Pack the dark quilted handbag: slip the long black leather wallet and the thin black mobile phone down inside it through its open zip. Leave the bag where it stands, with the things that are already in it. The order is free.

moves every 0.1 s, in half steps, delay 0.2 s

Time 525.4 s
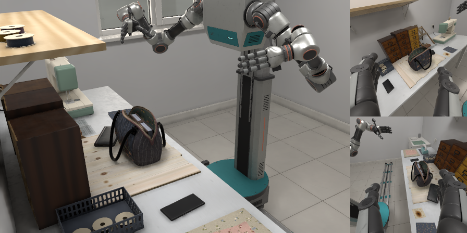C524 R450581694533537413407497463126t500425645i523574647m500574647r477574647e475612796 L562586559403525507514528595126t500576645i523426647m500426647r477426647e661620612

hold
B500504499
B500515496
B500530492
B500543489
B500552487
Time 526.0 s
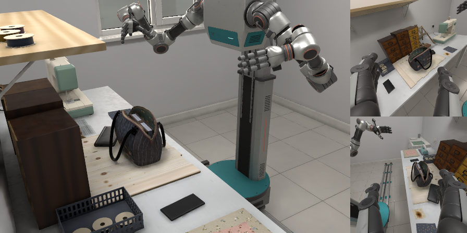C524 R451581693533537413407497464126t500425645i523574647m500574647r477574647e476612794 L562585557404525507515528595126t500576645i523426647m500426647r477426647e661620609

B499557486
B498559485
B498555486
B497548487
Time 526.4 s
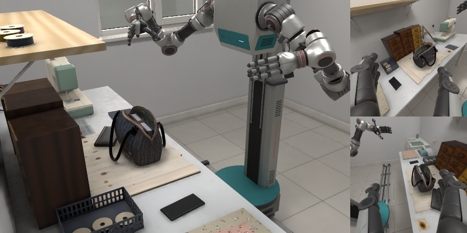C524 R462581677529537412405497468126t500425645i523574647m500574647r477574647e490612779 L568586536404525511518527594126t500576645i523426647m500426647r477426647e667620588

B497538490
B499525493
B499510497
hold
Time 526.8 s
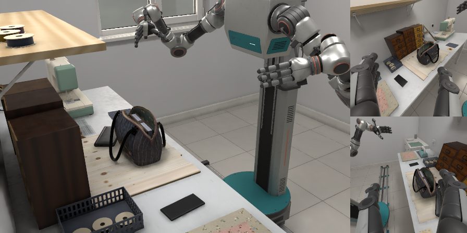C524 R472580664526538411404497471126t500425645i523574647m500574647r477574647e504612765 L572586519404525515522527594126t500576645i523426647m500426647r477426647e674620566

hold
hold
hold
hold
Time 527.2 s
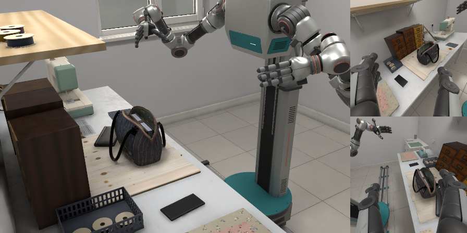C524 R471581665526537411404497471126t500425645i523574647m500574647r477574647e505612763 L571585520404525515522528593126t500576645i523426647m500426647r477426647e674620564

hold
hold
hold
hold
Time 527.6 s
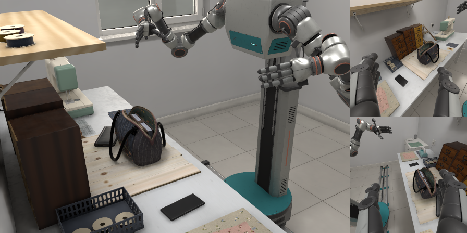C524 R472581664526537411404497471126t500425645i523574647m500574647r477574647e505612763 L572586519404525515522528594126t500576645i523426647m500426647r477426647e674620564

hold
R501506498e500506500 L501508498e500506500
R500518500e500518500 L500518500e500518500
R499532502e500532500 L499530502e500532500
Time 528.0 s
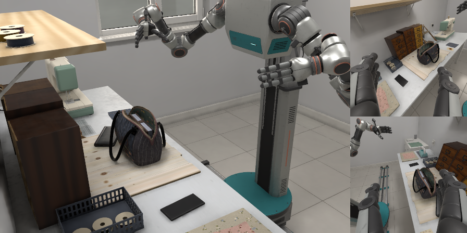C524 R472581664526537411404497471126t500425645i523574647m500574647r477574647e505612763 L572586519404525515522528594126t500576645i523426647m500426647r477426647e674620564

R500542500e502540501 L499540502e500540500
R500550500e503546502 L500552500e500546504
R500550500e504546500 L501550498e500546504
R500544500e501542498 L500542500e500542500
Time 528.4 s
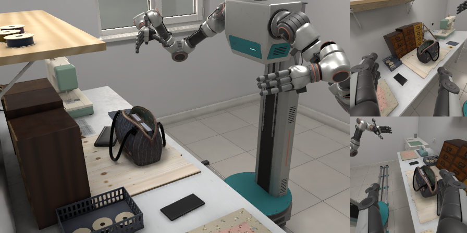C524 R472589664526537411404497471126t500425645i523574647m500574647r477574647e506618763 L572594519404525515522528594126t500576645i523426647m500426647r477426647e674626564

R500542500e500540500 L500542500e500540500
R500542500e500540500 L500542500e500540500
R500540500e500540500 L500540500e500540500
R500538500e498540499 L500538500e500540500
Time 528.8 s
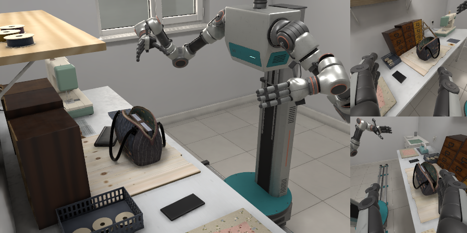C524 R472599664526537411404497471126t500425645i523574647m500574647r477574647e506628763 L572604519404525515522528594126t500576645i523426647m500426647r477426647e674636564

R500538500e500540500 L500540500e500540500
R500540500e500538500 L500540500e500540500
R500540500e500538500 L500538500e500538500
R500536500e498538499 L500536500e501538498
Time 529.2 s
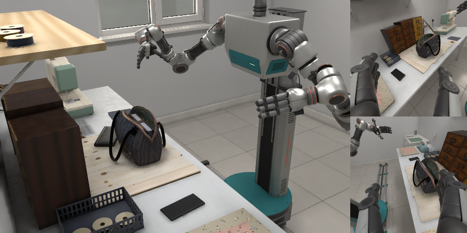C524 R472608664526537411404497471126t500425645i523574647m500574647r477574647e506637763 L572613519404525515522528594126t500576645i523426647m500426647r477426647e674645565

R500530500e496536500 L500532500e501536494
R500520500e494528499 L500520500e500528493
L500508500
hold
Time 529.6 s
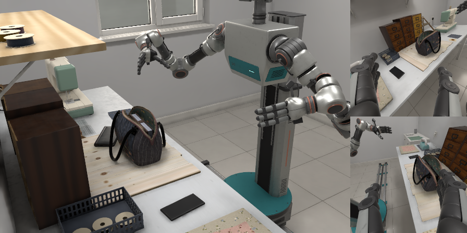C524 R471615664526537411404497471126t500425645i523574647m500574647r477574647e506646763 L572621519404525515522528594126t500576645i523426647m500426647r477426647e674653564

hold
hold
hold
hold
Ri500506498r500506498
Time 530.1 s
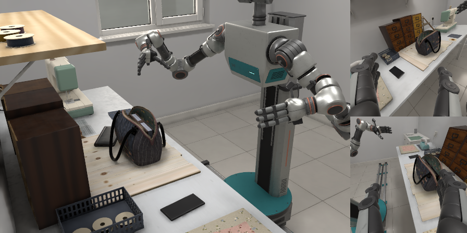C524 R471615664526537411404497471126t500425645i523574647m500574647r477574647e505647763 L572621519404525515522528594126t500576645i523426647m500426647r477426647e674655564

Ri500516492r500516492
Ri500517491r500517491
Ri500523485r500523485
Ri500517488r500517488
hold
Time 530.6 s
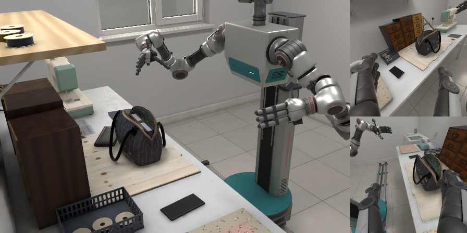C524 R471616664526537411404497471126t500425645i523585641m500574647r477585641e505647763 L572621519404525515522528594126t500576645i523426647m500426647r477426647e674655564

hold
hold
R485516494506502501500t500503500i500501499m500497500r500501499
R468530488513506501500t500505500m500495500
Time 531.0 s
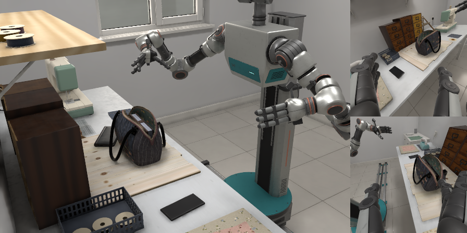C524 R471616664526537411404497471126t500424645i523602630m500574647r477602630e505647763 L572621519404525515522528594126t500576645i523426647m500426647r477426647e674655564

R452542484519510499500
R442552481523510500500t500504500m500496500
R438556480525512501500t500503500m500499500
R436558479526512503500t500507502i500498501m500489503r500498501
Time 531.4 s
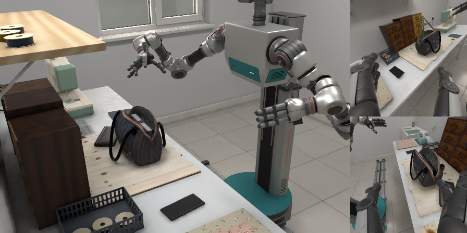C524 R465622662522545413403499475123t500428645i523602629m500569647r477602629e503645761 L572621519404525515522528594126t500576645i523426647m500426647r477426647e674655564

R437558478526512503500t500501500i500500499m500499500r500500499
R437556478527514502500t500503501i500499500m500493501r500499500
R437556478527514502500t500512502i500497503m500482502r500497503
R435558477526512503500t500501500i500501500m500499500r500501500
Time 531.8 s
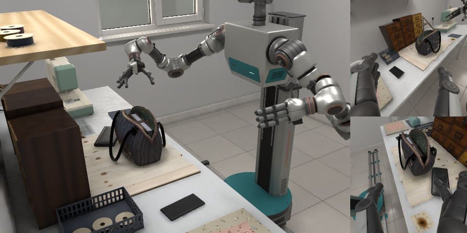C524 R451635658516561422402503482112t500433646i523601630m500563648r477601630e497641754 L572621519404525515522528594126t500576645i523426647m500426647r477426647e674655564

R435558477526512503500t500498499i500501500m500507498r500501500
R437558478526512503500t500494498i500502498r500502498
R437556478526514503500
R435556477527514502500
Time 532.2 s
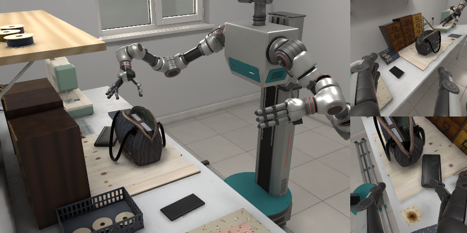C524 R437648653509575434400505492104t500436647i523602630m500558649r477602630e492637743 L572621519404525515522528594126t500576645i523426647m500426647r477426647e674655564

R437556478526512503500i500503497r500503497
R441554478526512503500
R453542482521510503500i500504496r500504496
R466530487514506503500i500504496r500504496
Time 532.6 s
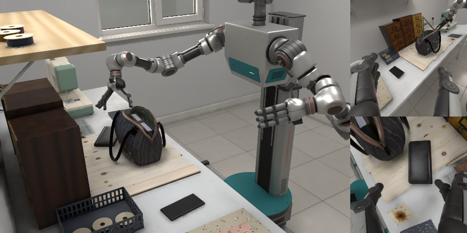C524 R423660649504586449400505501115t500433645i523599632m500566647r477599632e487631728 L572621519404525515522528594126t500576645i523426647m500426647r477426647e674655564

R481516494507504504500
hold
hold
hold
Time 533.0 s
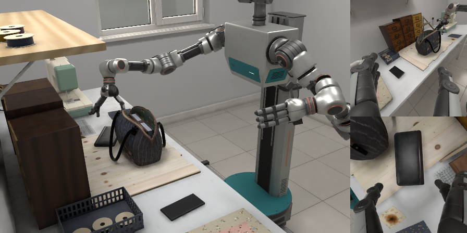C524 R415668646501591459400504506116t500432645i523600632m500566647r477600632e485625717 L572621519404525515522528594126t500576645i523426647m500426647r477426647e674655564

R499518497500502500500
R500536496
R500550493500502500500
R499560495
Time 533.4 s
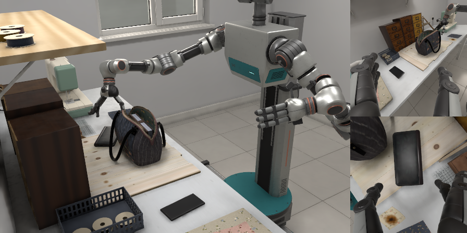C524 R415669646500591459400503507116t500432645i523600632m500566647r477600632e486626717 L572621519404525515522528594126t500576645i523426647m500426647r477426647e674655564

R499556497
R501546498
R501538498
R500530500
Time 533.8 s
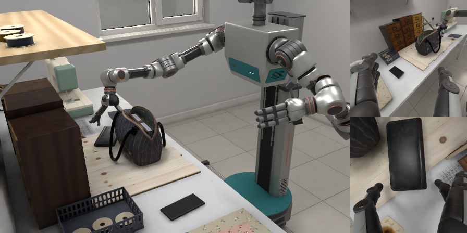C524 R414681645500591459400504508116t500432645i523600632m500566647r477600632e488629713 L572621519404525515522528594126t500576645i523426647m500426647r477426647e674655564

R500516500
hold
R500500500
hold
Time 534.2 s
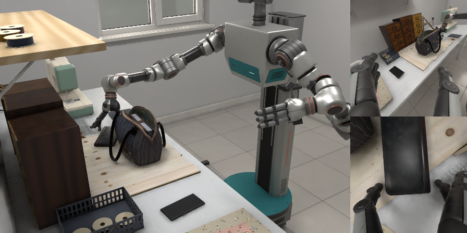C524 R415687645500591459400504508116t500432645i523600632m500566647r477600632e489630712 L572621519404525515522528594126t500576645i523426647m500426647r477426647e674655564

Ri500502498m500497500r500502498
Rt500510503m500493502
Rm500493502
Rt500511503m500493502
Rt500511502i500502498m500493501r500502498
Rt500511502m500493501
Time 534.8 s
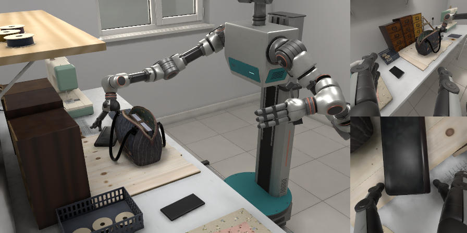C524 R415687645500591459400503508106t500437647i523599632m500561648r477599632e489631712 L572621519404525515522528594126t500576645i523426647m500426647r477426647e674655564

Rt500511502m500493501
Rt500511502i500502498m500493501r500502498
Rt500511501
Rt500511501
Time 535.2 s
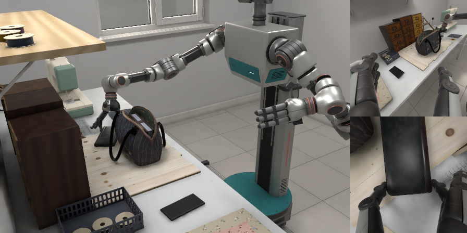C524 R415687645500591459400503508093t500445649i523598634m500556649r477598634e489631712 L572621519404525515522528594126t500576645i523426647m500426647r477426647e674655564

Ri500503498r500503498
Rt500511501
hold
R498498499
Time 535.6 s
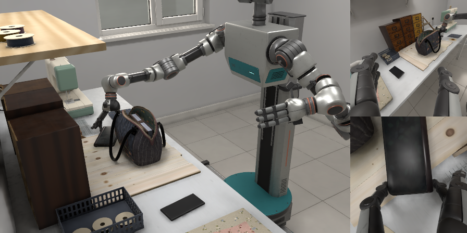C524 R415687645500591459400504508093t500448649i523596635m500558649r477596635e489630712 L572621519404525515522528594126t500576645i523426647m500426647r477426647e674655564

R498482499
R499460497
R500440496
R500428496
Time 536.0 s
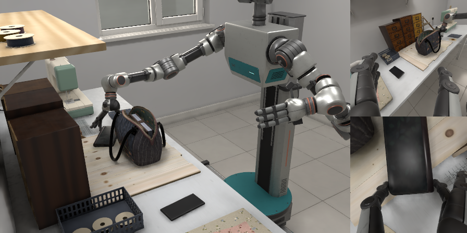C524 R414686644500591459400504508093t500449650i523599632m500560648r477599632e488630712 L572621519404525515522528594126t500576645i523426647m500426647r477426647e674655564

R499424495
R499424490
R499426486e485462494
R499428481
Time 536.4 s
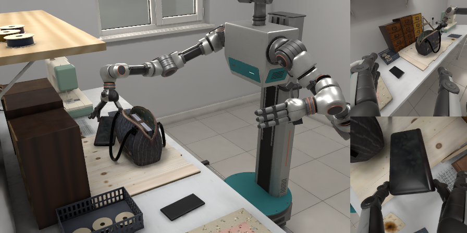C524 R414671643499591459400503508093t500450650i523599632m500560648r477599632e486626714 L572621519404525515522528594126t500576645i523426647m500426647r477426647e674655564

R499434478
R498438476
R498440476500502500500
R498438476500504500500
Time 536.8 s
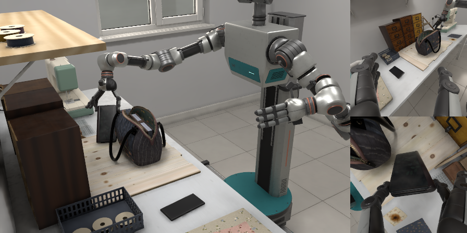C524 R414656639500591459400503508093t500450650i523599632m500560648r477599632e484618711 L572621519404525515522528594126t500576645i523426647m500426647r477426647e674655564

R498426483500510500500
R501412491499514502500
R502402497498518503500
R503398499499520502500
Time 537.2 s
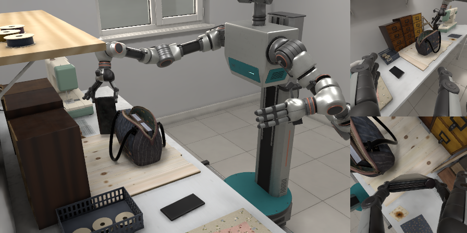C524 R413641635498591459401504512091t500451650i523599632m500560648r477599632e483610706 L572621519404525515522528594126t500576645i523426647m500426647r477426647e674655564

R503398499499520502500
R504398498501518503500e497446498
R513400494501520503500
R525404489499522502500
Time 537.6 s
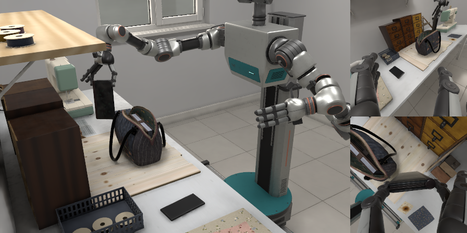C524 R414619634490591459404502527091t500451650i523599632m500560648r477599632e482602705 L572621519404525515522528594126t500576645i523426647m500426647r477426647e674655564

R545420477499524502500
R563436467500524500500
R569458464500520500500e504502489
R569474464500516500500e500496500
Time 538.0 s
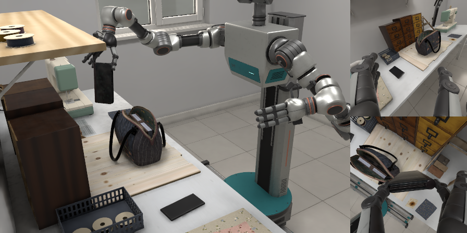C524 R419599631482591462410500543091t500451650i523599632m500560648r477599632e481593704 L572621519404525515522528594126t500576645i523426647m500426647r477426647e674655563

R555486472501512498500e499488506
R539490481501508498500e499484506
R521498491e498490508
R506498497e498496503
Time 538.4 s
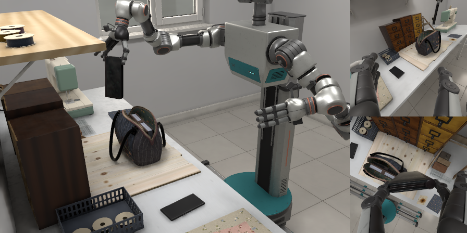C524 R433592624477591465416500555091t500451650i523599632m500560648r477599632e482592703 L572621519404525515522528594126t500576645i523426647m500426647r477426647e674654564

hold
hold
R513498485500508500500e499494497
R531498467500516500500e503484490
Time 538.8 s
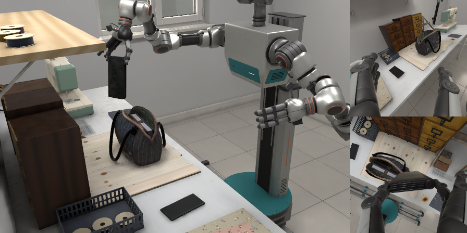C524 R436592623477591465417500556091t500451650i523599632m500560648r477599632e481591703 L572621519404525515522527594126t500576645i523426647m500426647r477426647e674655563

R545496450500524500500e505466482
R554496439500528500500e512470468
R559496433502532501500e522482441
R560496431502532501500e529486429
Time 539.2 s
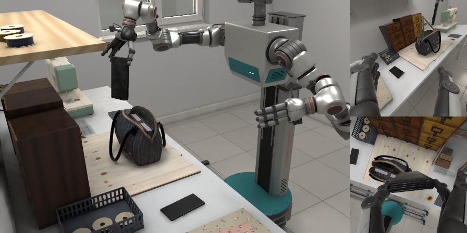C524 R441591616473591468424500565091t500451650i523599632m500560648r477599632e482587701 L572621519404525515522528594126t500576645i523426647m500426647r477426647e674655564

R561496429500532500500e534480425
R559496430500532500500
R554506434502530501500
R543516442502526501500
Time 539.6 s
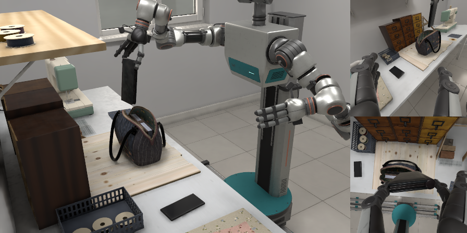C524 R454591601466591477442500582091t500451650i523599632m500560648r477599632e488583687 L572621519404525515522528594126t500576645i523426647m500426647r477426647e674655564

R517532462499516502500
R494542483
R481540494
R477534492
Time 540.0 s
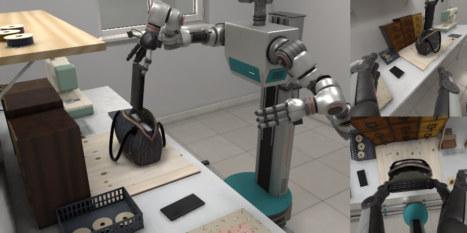C524 R463595589462591484459499591091t500451650i523599632m500560648r477599632e496582673 L572621519404525515522528594126t500576645i523426647m500426647r477426647e674655564

R477530487
R478528485499500502500
R479528488
R479530493499500502500
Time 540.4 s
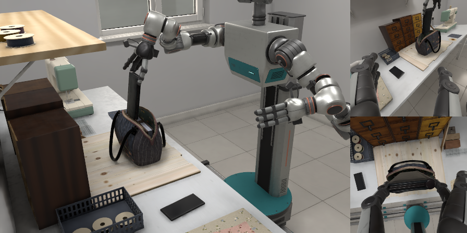C524 R458603587462591484459499591091t500451650i523599632m500560648r477599632e497586672 L572621519404525515522528594126t500576645i523426647m500426647r477426647e674655564

R482534495e499514502
R490540494500500500500e497516501
R493544496501500498500e499518497
R491552495503500495500e506518494 Le499498502
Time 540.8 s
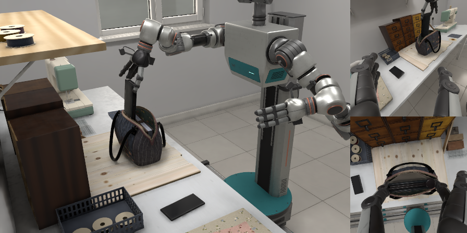C524 R454610585462591484459499591091t500451650i523599632m500560648r477599632e498589671 L572621519404525515522528594126t500576645i523426647m500426647r477426647e674655563

R489564496505500491500
R488570493505500491500
R492568493504500493500
R497572498503500495500
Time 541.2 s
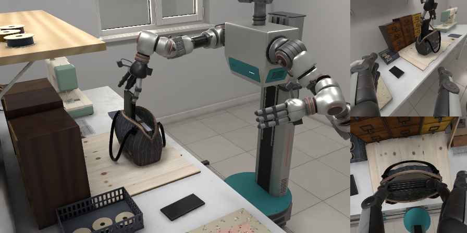C524 R451623584466593486459499591091t500451650i523599632m500560648r477599632e499593669 L572621519404525515522528594126t500576645i523426647m500426647r477426647e674655564

R498566499
R496560500501500498500
R497544501
R500528500
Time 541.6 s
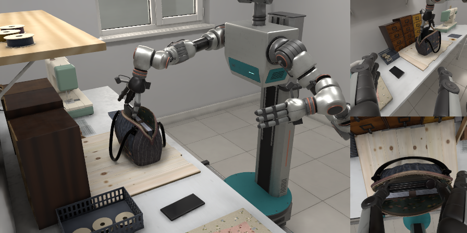C524 R450638583470595488459498591091t500451650i523599632m500560648r477599632e502599667 L572621519404525515522528594126t500576645i523426647m500426647r477426647e674655564

R500514500
R500504500
hold
hold
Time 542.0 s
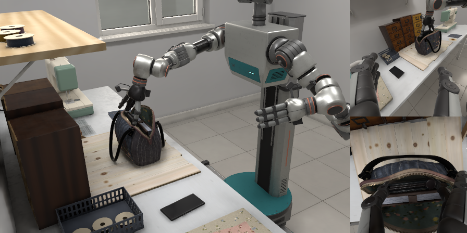C524 R450646583471595488459498591091t500451650i523599632m500560648r477599632e503603666 L572621519404525515522528594126t500576645i523426647m500426647r477426647e674655564

Rt500489496i500503497m500503498r500503497
Rt500480493
Rt500478492i500503497m500503498r500503497
Rt500482492
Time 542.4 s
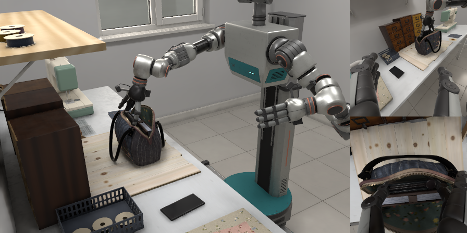C524 R450646583471595488459498591092t500451650i523600632m500560648r477600632e503603666 L572621519404525515522528594126t500576645i523426647m500426647r477426647e674655564

hold
Rt500501500m500499500
R502498501t500505503m500499500
R506482501e493488505
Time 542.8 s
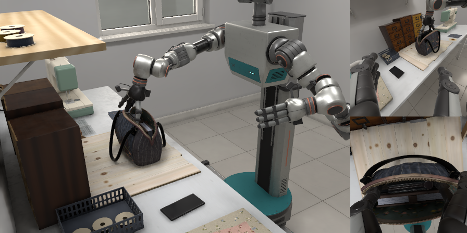C524 R450646583470595488459498591115t500430642i523602629m500563646r477602629e503603666 L572621519404525515522528594126t500576645i523426647m500426647r477426647e674655564

R511462504t500504502
R520444509499498502500t500503501
R527434513495498504500
R529430517492496509500
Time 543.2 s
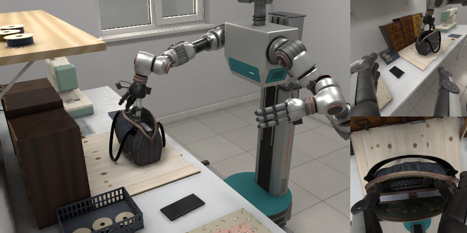C524 R451641583470595488459498591110t500435644i523602629m500562646r477602629e501601668 L572621519404525515522528594126t500576645i523426647m500426647r477426647e674655564

R531436518491496516500e468498544
R528450516492496514500
R521466512495496509500
R510482503498498503500
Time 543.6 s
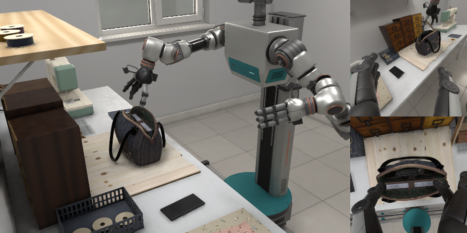C524 R457627586463591482457500590108t500436644i523602629m500562646r477602629e495601676 L572621519404525515522528594126t500576645i523426647m500426647r477426647e674655564

hold
hold
hold
hold
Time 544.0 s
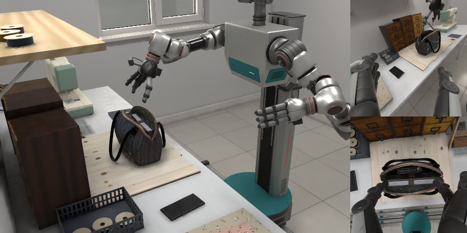C524 R460622588459589480455500589108t500436644i523602629m500562646r477602629e493600679 L572621519404525515522528594126t500576645i523426647m500426647r477426647e674655564

R497498521 L481504494502494497500t500496500i500504500m500504500r500504500
R494494543 L457508487504488493500t500491500i500509500m500509500r500509500
R488490565 L433512480506480490500t500488500i500512500m500512500r500512500
R488490581e467514573 L417516476507474488500t500489500i500511500m500511500r500511500
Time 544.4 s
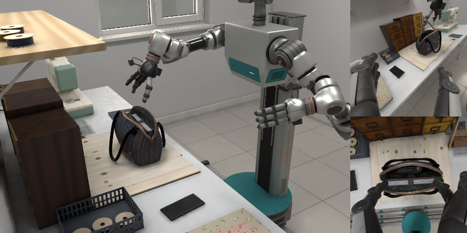C524 R460622589459589480455500589108t500436644i523602629m500562646r477602629e492601681 L570621518404526514521527594126t500575645i523427647m500427647r477427647e674654563

R487488592e467512582 L408518472508472486500t500492500i500511500m500511500r500511500
R485486598e471512583 L405520469508470486500t500493500i500504500m500504500r500504500
R484486599e476512583 L403520468509468484500t500494500i500504500m500504500r500504500
R484486599e480510583 L406522471508468482500t500494500i500504500m500504500r500504500
